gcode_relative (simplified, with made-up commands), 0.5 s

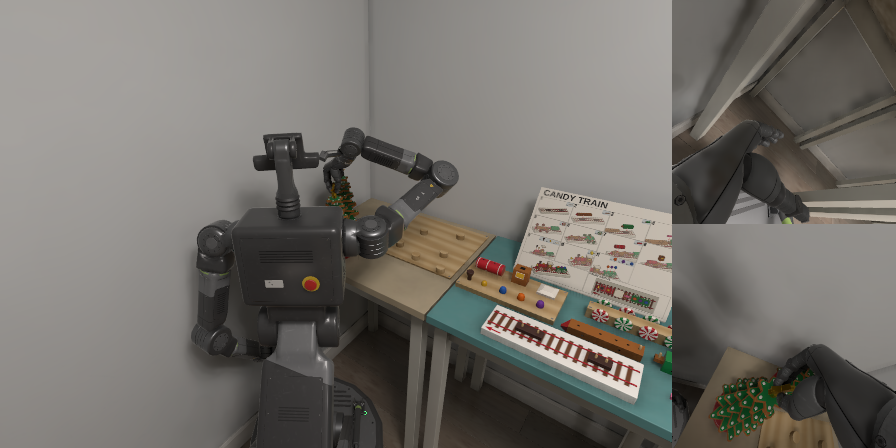R 355 -92 1121, 0 0 -100, 78 62 0, 6, tips 9 37 123, 24 53 124, 7 62 127, -10 43 56, -22 42 51. L 180 0 494, -18 -96 -22, -94 10 33, 96, tips 15 12 123, 21 -106 124, 4 -106 125, -13 -107 122, -28 -104 102. Base. Camera -873 -219 1670, 87 9 -49, 7 -100 -6

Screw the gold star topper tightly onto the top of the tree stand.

T1 G91 G1 X-15.6 Y-6.5 Z56.3 A0.9 B0.8 C1.4 S42.4
T1 M100 (thumb) 4.7 -18.5 1.1
T1 M100 (index) -0.5 26.8 0.6
T1 M100 (middle) -0.6 19.9 -1.4
T1 M100 (ring) 0.3 -1.9 6.7
T1 M100 (little) 0.3 -2.2 3.8
T2 G91 G1 X0.4 Y-0.4 Z-0.2
